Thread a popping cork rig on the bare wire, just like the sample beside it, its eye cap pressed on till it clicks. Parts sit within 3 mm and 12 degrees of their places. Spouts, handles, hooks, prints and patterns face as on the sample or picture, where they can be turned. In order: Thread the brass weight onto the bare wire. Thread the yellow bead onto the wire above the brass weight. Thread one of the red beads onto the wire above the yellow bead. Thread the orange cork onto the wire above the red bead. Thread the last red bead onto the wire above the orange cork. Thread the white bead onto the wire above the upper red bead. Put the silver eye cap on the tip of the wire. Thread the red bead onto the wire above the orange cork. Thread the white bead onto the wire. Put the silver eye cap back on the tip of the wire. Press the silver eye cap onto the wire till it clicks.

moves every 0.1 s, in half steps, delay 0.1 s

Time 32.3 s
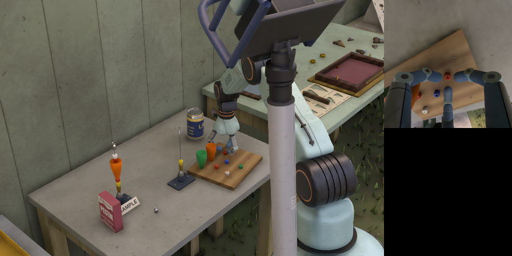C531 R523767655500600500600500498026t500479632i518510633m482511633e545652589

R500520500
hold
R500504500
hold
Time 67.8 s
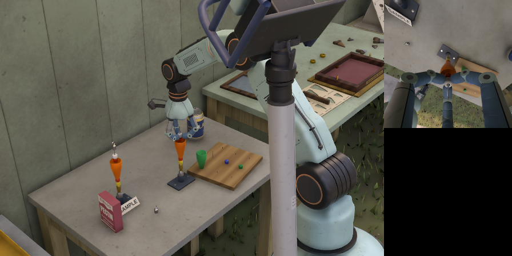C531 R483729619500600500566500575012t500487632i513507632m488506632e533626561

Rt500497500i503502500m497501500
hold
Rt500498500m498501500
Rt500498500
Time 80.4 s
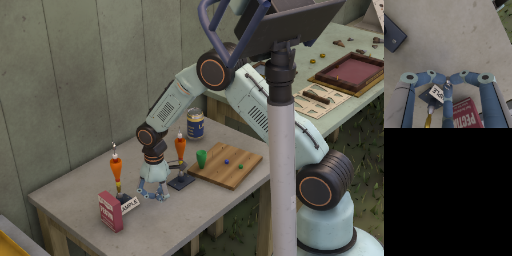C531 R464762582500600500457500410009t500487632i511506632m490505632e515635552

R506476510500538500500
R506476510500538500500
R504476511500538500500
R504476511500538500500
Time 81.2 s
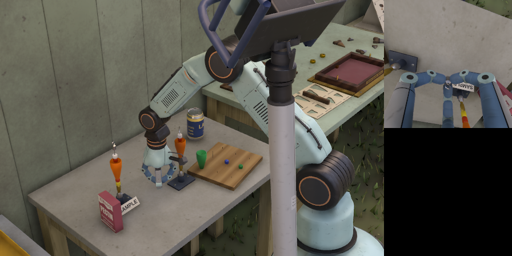C531 R467751587500600500414500449009t500487632i511506632m490505632e520630552

R504476511500538500500
R507476512500538500500
R507476512500538500500
R506476510500538500500
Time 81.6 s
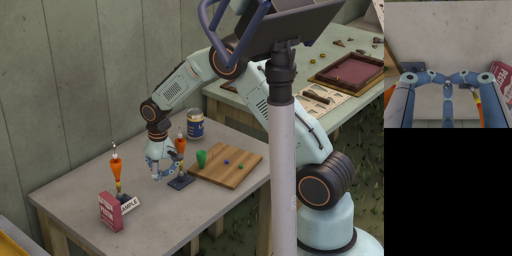C531 R468746589500600500403500476009t500487632i511506632m490505632e523627552

R506476510500538500500
R506474510500538500500
R506474510500538500500
R504476511500538500500
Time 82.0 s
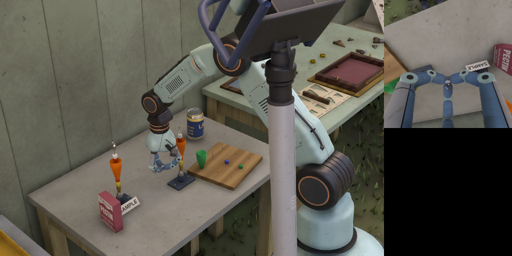C531 R469740591500600500400500504009t500487632i511506632m490505632e525625551

R504476511500538500500
R506476510500538500500
R506476510500538500500
R506476510500538500500
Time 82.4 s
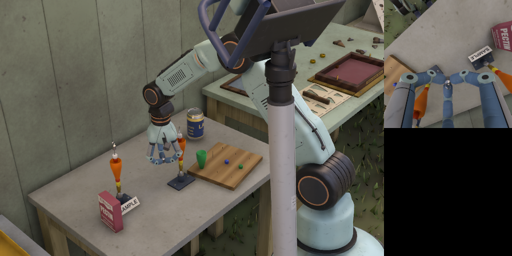C531 R470735594500600500406500533009t500487632i511506632m490505632e527623551

R506476510500538500500
R506474510500538500500
R506476510500538500500
R505476513500538500500
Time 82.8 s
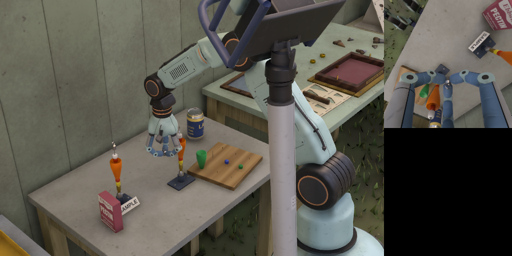C531 R472729596500600500419500559009t500487632i511506632m490505632e530621550

R504478511500538500500
R506480510500538500500
R506482510500538500500
R505484509500538500500
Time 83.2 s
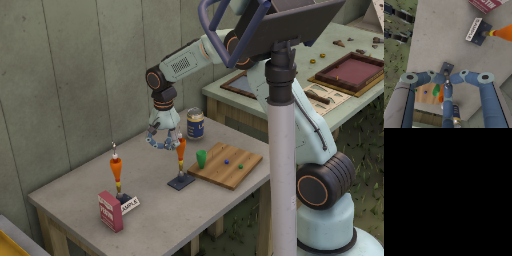C531 R473725599500600500439500580009t500487632i511506632m490505632e531620550

R505486509500538500500
R505488509500538500500
R505488509500538500500
R503488510500538500500
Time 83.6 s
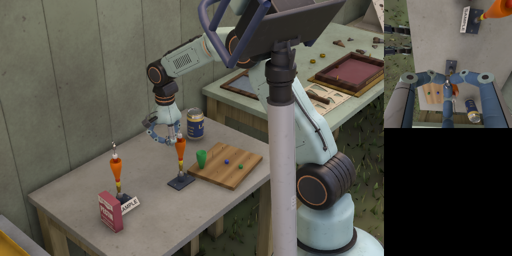C531 R474722601500600500465500594009t500487632i511506632m490505632e533619550

R504488511500538500500
R508488514500538500500
R510484517500538500500
R513482523500538500500
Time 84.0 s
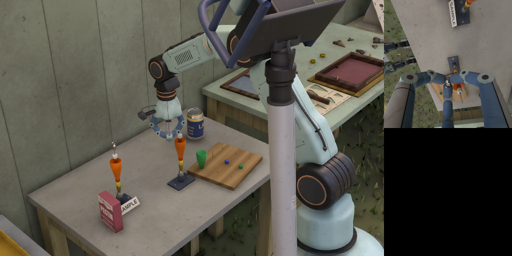C531 R475719603500600500494500600009t500487632i511506632m490505632e534619551

R513482527500538500500
R513484527500538500500
R513488527502538499500
R515492526502538499500
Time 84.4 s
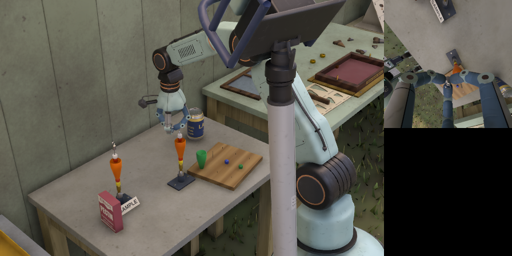C531 R478715609500600500523500597009t500487632i511506632m490505632e535619552

R515492526500538500500t500502498i497498498m503499499
R514494524500538500500
R513498523500536500500
R511498524500536500500
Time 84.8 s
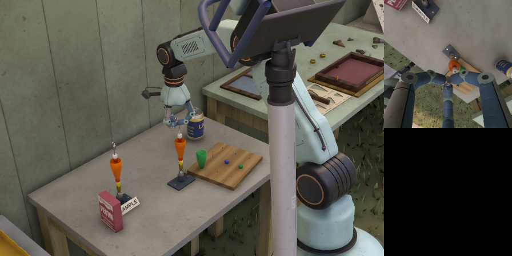C531 R481714615500600500550500587009t500487631i511506632m490506633e536620555

R511498524500534500500
R510500517500526500500
R506500510503516501500
R503500505503508501500
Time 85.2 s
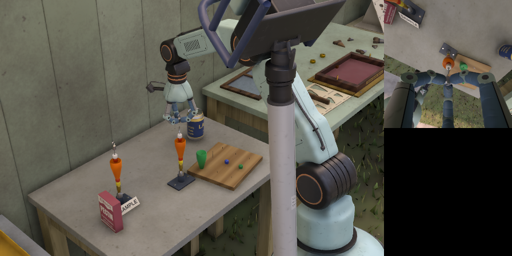C531 R483713619500600500568500574009t500487631i511506632m490506633e536621557

R501500502500502500500
hold
hold
hold
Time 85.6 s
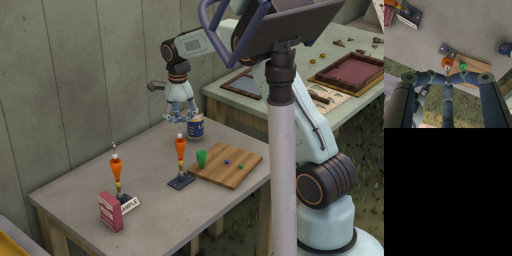C531 R483713619500600500569500572009t500487631i511506632m490506633e536621557

R499500498496500497500t500502499m503498497
R499500498490500494500
R500500500484500488500
R500500500479500487500
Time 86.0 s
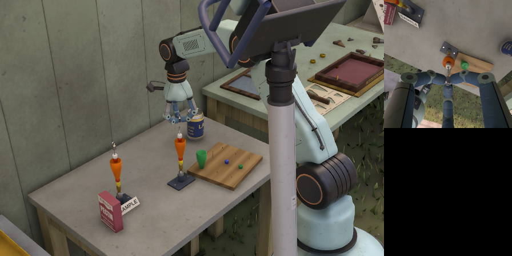C531 R483713619503600495569501572009t500487631i511506632m491506632e535623559

R497500499475500484500
R500500500477500483500
R500500500482500487500
R499500498489500492500
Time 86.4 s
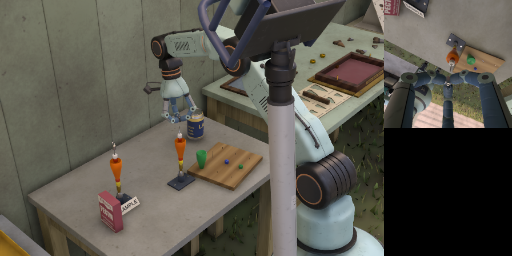C531 R483713619515597479570505572009t500487631i511506632m491506632e530632566

R499500498495500496500
hold
hold
Ri496498497m502498499
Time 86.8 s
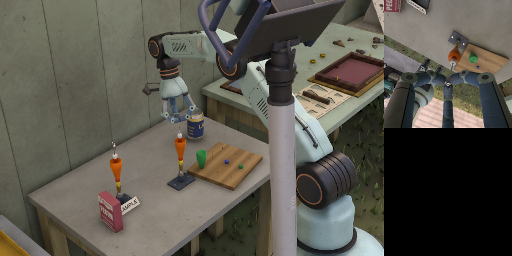C531 R483713618517595476570505571009t500487631i511506632m491506632e528636568

hold
hold
R500506500498506501500
R501512502498510501500
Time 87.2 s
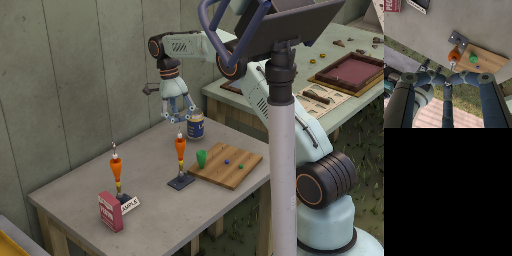C531 R483713618517595476570506571009t500487631i511506632m490505632e528636568

R501518502500514500500
R500520500500516500500
R500520500500510500500
R500518500500504500500
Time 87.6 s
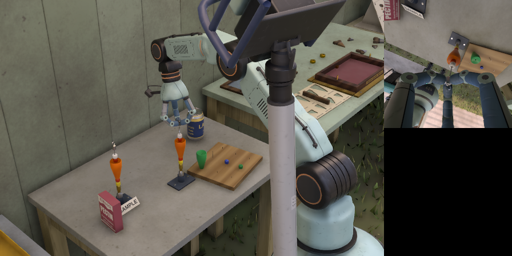C531 R483717618514595473577506563009t500487631i511506632m490505632e528637569

R500516500
R500518500i498498499m504498498
hold
R499508503t500502500i500499501
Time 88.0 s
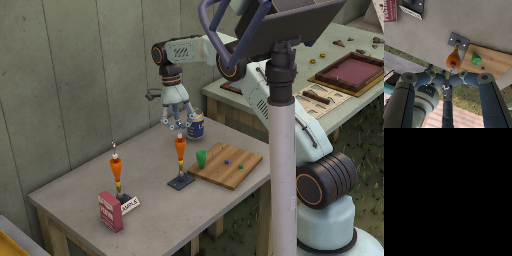C531 R483720618514595473578506563009t500487631i509505630m489505633e528638570

hold
R500502500
Rt500502499m503498498
Rt500501499i499500499m501499499
